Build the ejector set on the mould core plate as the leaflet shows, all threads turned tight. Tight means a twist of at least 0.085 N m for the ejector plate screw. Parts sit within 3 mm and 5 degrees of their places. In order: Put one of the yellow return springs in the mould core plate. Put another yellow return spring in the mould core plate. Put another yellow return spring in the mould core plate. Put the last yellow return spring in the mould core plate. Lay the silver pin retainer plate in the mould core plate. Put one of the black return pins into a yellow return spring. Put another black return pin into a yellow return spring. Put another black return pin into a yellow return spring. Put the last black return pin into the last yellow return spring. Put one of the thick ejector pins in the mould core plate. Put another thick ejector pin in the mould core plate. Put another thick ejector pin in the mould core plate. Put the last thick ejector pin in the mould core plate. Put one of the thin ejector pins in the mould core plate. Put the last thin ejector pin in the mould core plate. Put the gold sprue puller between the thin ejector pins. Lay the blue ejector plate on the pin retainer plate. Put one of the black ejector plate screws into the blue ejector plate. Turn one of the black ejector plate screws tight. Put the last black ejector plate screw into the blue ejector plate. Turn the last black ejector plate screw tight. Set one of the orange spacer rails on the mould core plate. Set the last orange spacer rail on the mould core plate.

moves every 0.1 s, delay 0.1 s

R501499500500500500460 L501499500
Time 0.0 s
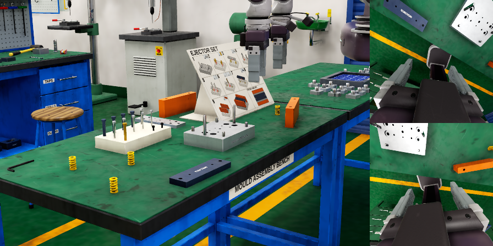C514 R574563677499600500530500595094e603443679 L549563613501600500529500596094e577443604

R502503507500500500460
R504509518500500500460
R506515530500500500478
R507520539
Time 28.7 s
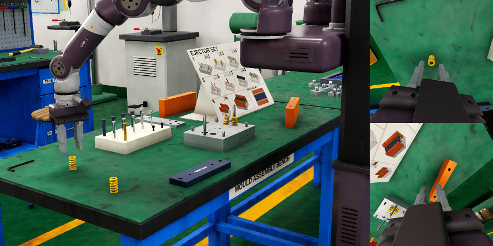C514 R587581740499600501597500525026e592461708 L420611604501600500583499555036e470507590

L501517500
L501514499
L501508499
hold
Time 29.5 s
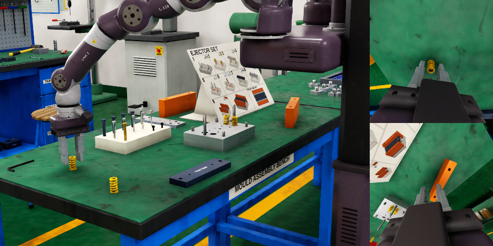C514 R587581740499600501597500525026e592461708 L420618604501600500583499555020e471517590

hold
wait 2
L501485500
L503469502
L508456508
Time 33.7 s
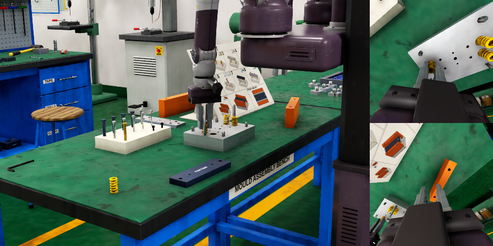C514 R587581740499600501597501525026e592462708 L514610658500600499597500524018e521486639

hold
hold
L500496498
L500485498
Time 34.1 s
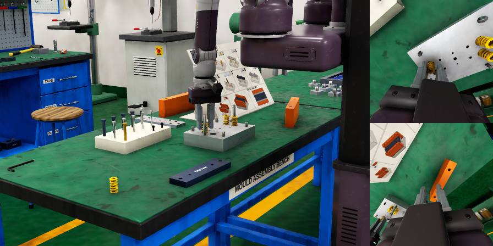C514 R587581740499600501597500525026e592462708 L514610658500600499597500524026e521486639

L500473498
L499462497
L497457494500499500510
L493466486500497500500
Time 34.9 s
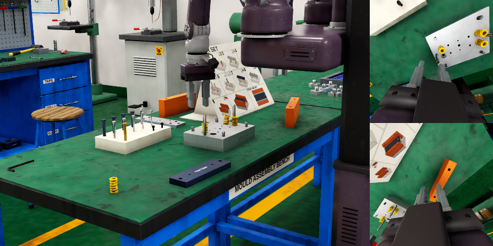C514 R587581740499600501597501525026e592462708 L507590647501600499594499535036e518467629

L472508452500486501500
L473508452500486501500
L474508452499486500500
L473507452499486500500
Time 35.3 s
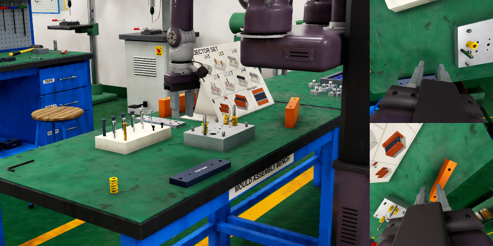C514 R587581740499600501597501525026e592462708 L495594628500600500585500553036e505467619

L473508452500486500500
L472508452500486500500
Re500500501 L472507453500486500500e478508458
L471506454500486500500e482509457
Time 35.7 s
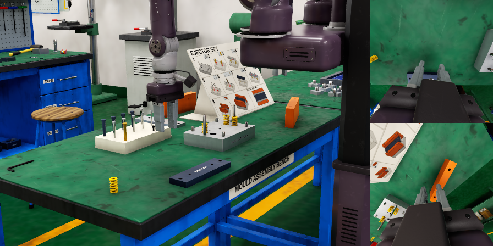C514 R587581740499600501597501525026e592462708 L484598607501600499572500570036e491470606

Re500500501 L471506453500486500500e484509456
L471507453500485500500e485509457
Re499500501 L471507453500485500500e488510457
L470507453500486501500
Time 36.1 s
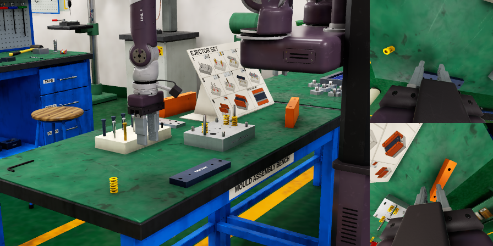C514 R587581740499600501597501525026e592462708 L472601588501600500555500583036e482474587

L471507453500486501500
L473507453500486500500
L475506454500487500500
L480505462499490501500
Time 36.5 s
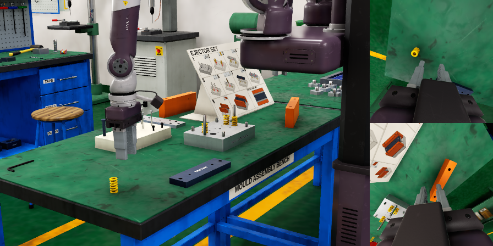C514 R587581740499600501597501525026e592461708 L460604568502600501537498593036e478479570

L485504473499493501500
L492502486499496501500
L497500495499498501500
hold
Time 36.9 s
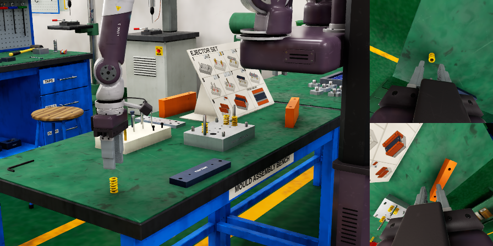C514 R587581740499600501597500525026e592461708 L455606559501600501529499596036e476482561

hold
L502508500
L502517500
L501520500
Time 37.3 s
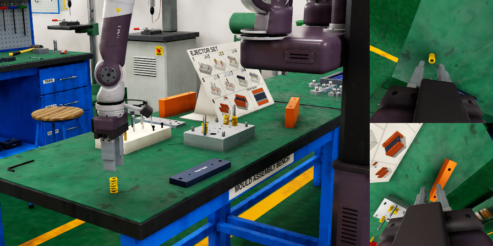C514 R587581740499600501597500525026e592461708 L455609559501600500528499596036e476484561

L501519500
L501517499
L501514499
L500507499
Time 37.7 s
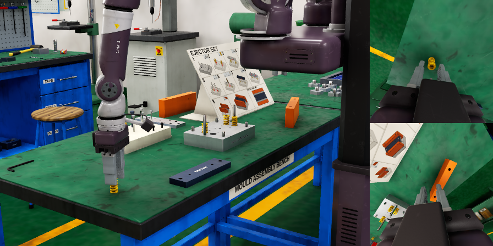C514 R587581740499600501597500525026e592461708 L455617559501600500528499596036e474492561

hold
L501499500
L501499500500500500464
hold
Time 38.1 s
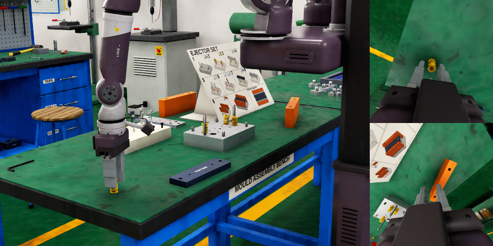C514 R587581740499600501597500525026e592461708 L455618559501600500528500596036e474494561

hold
hold
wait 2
L502489500
L504480503
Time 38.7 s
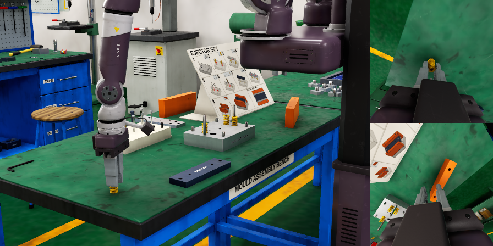C514 R587581740499600501597500525026e592461708 L455618559501600500528500596019e474494561

L512481512
L522487522
L530490531
L534490536
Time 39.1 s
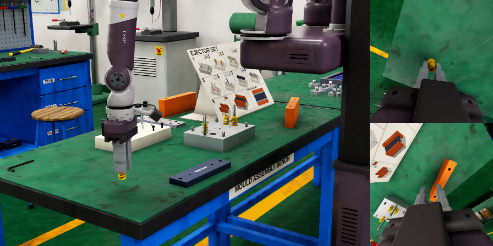C514 R587581740499600501597500525026e592461708 L461611566500600500528500596019e476486565

L536491539
Re500500499 L537491539e507489538
L537491538e511490539
Re500500499 L536491538e515491542
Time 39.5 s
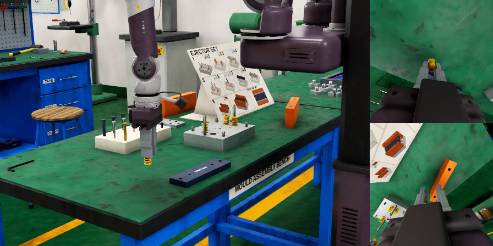C514 R587581740499600501597500525026e592462708 L477607583500600499528501596019e479480580

L538491538
L538490539
L538491539
L537491538
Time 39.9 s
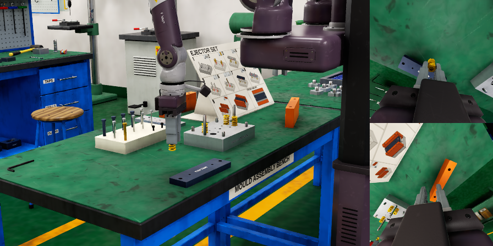C514 R587581740499600501597500525026e592462708 L493603599500600499528501596019e488476599

L537491538
L537491538
L537491538
L537491538
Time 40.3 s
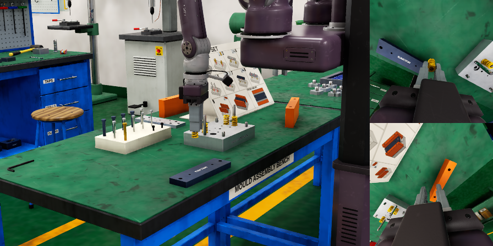C514 R587581740499600501597500525026e592462708 L508599616500600499528501596019e504472617

L537491539
L535492539
L529496541
L521502543
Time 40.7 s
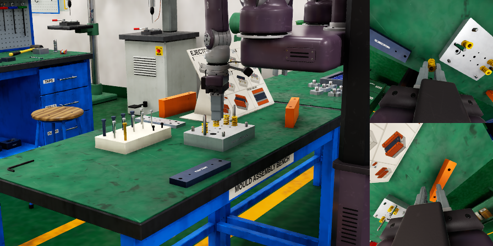C514 R587581740499600501597500525026e592462708 L524596633500600499528501596019e523468628

L505512542
L490520537
L484520528
L484516517
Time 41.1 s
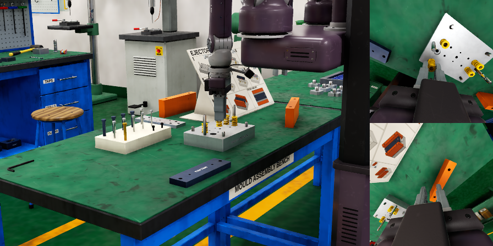C514 R587581740499600501597500525026e592462708 L525602650501600498528501596019e529475635

L490508507
hold
hold
hold
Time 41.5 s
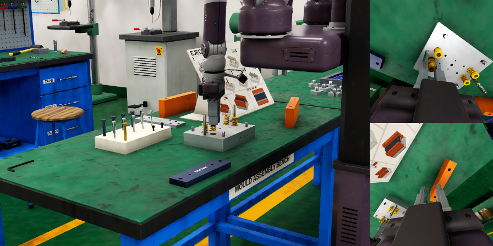C514 R587581740499600501597500525026e592461708 L521605653500600499528500596019e526480637

L500505499
L500511499
L500511500
L501508499
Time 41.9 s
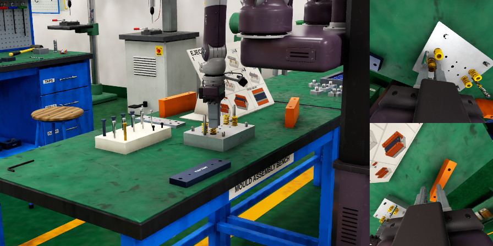C514 R587581740499600501597500525026e592462708 L521608653500600499528501596019e526482638

L501504499
hold
hold
hold
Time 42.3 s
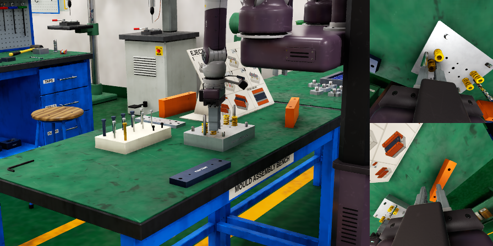C514 R587581740499600501597501525026e592462708 L522610653500600499528500596019e526484638

L500500499500500500510
L500500499500500500507
hold
hold
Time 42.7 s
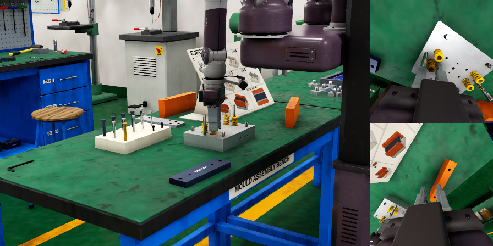C514 R587581740499600501597500525026e592462708 L521610653500600499528501596026e526484638

L500497498
L500486498
L500474499
L499469499
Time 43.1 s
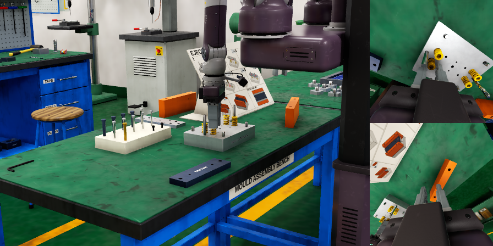C514 R587581740499600501597500525026e592462708 L521606653500600499528500596026e526482638

L495472498499500500540
L484483499499500500540
L471495500500499500540
L459503500500498500516
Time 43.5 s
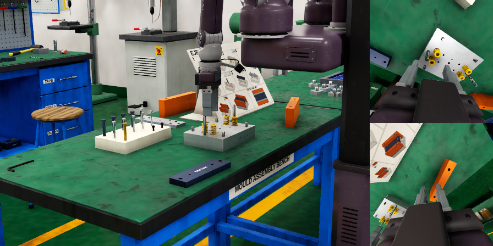C514 R587581740499600501597501525026e592462708 L517597654500600499528501596067e524473634

L451505499
L449506499500499500500
L451505499500499501500
L460504499500499501500
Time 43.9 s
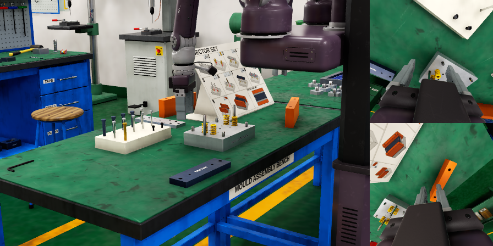C514 R587581740499600501597500525026e592462708 L496599654501600499526500597080e511477631

L472503499500499501500
L486501499
L495499499
hold
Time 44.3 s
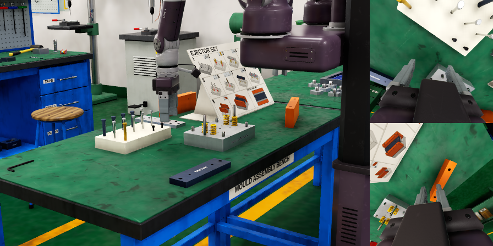C514 R587581740499600501597500525026e592462708 L486600654501600499525501597080e504481629

hold
B501500499
B507498492
B519494478
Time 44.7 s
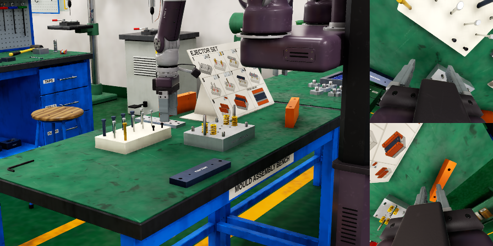C514 R587581740499600501597501525026e592462708 L486600655500600499525501597080e504481629

B532489463
B542485451
B549482442
B552481438
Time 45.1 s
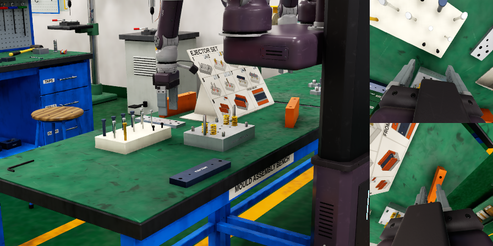C514 R595580752499600501599500513026e595462718 L485600679500600499537501593080e500481648

B552481439
B547482444
B539486453
B528490467
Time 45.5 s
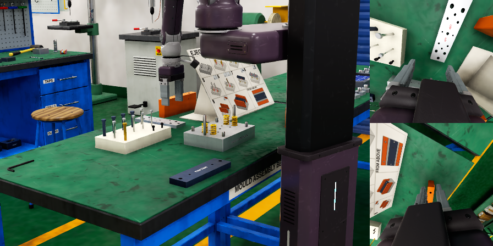C514 R610581768500600501600500496026e605461734 L488601716500600499552501585080e498480682

B515495483
hold
hold
hold
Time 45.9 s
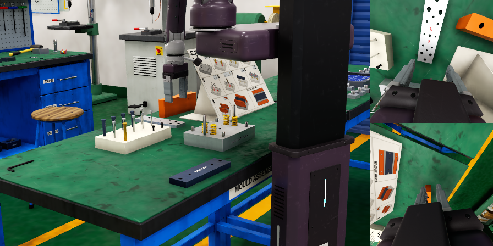C514 R614581771500600501600501491026e608461739 L490600724500600499556501583080e499480694

hold
hold
hold
hold
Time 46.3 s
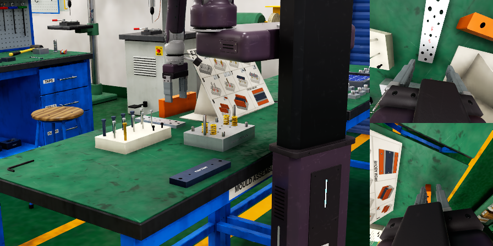C514 R614581772500600501600500491026e608462739 L490601725500600499556501583080e499481694

hold
hold
L498500499
L491505503500501500500
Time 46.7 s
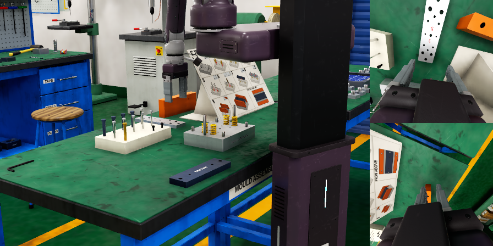C514 R614581771500600501600501491026e608461739 L490600724500600499556501583080e499480694

L482510507
L473515510500502500500
L467518511501502500500
L472515510501502500500
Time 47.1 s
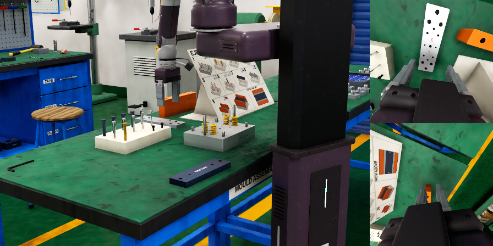C514 R614581771500600501600501491026e608462739 L481606728500600498558501581080e494487695

L480510507
L490505503
hold
hold
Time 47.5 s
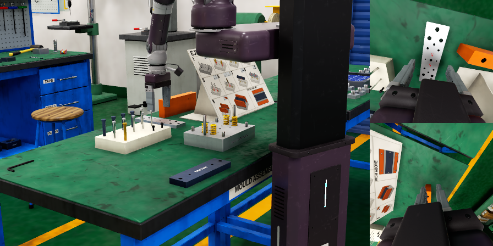C514 R614581771500600501600500491026e608462739 L474610731501600499559500581080e489495695

hold
L500509497
L501519496
L501521497
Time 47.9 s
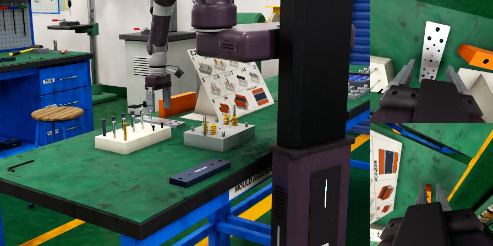C514 R614581771500600501600501491026e608462739 L474613730500600499559501581080e489496695

L500519498
L500518498
L500515498
L500508499
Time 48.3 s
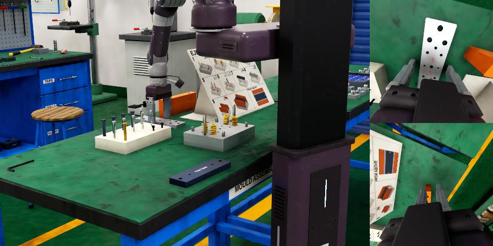C514 R614581771500600501600500491026e608462739 L475621730501600499559501581080e489504696

hold
hold
L500499499500500500460
L500499499500500500460
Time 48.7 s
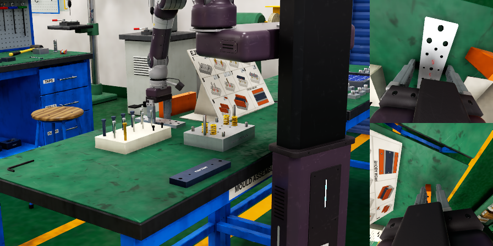C514 R614581771500600501600500491026e608462739 L475623730500600499559501581078e489507696

L500499499501500500460
L500499499501500500490
L500499499500500500490
L500499499500500500490
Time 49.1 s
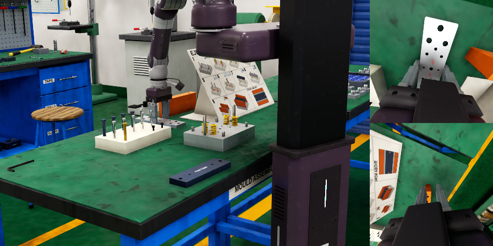C514 R614581771500600501600500491026e608462739 L475623730500600499559501581058e489506696

hold
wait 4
L500486498
L502472495500502500500
L509462488501511500500
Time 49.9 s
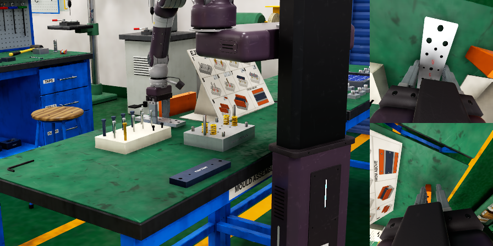C514 R614581771500600501600500491026e608462739 L475620730500600499559501580058e489505696

L518457477500521500500
L523455471500526500500
L523457471499526500500
L519466475499521500500
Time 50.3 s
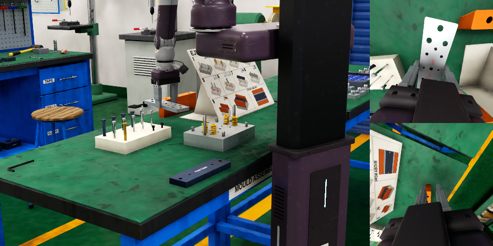C514 R614581771500600501600501491026e608461739 L483603720500600500582500558058e492485693

L513475482499515499500
L507485490499508499500
hold
hold
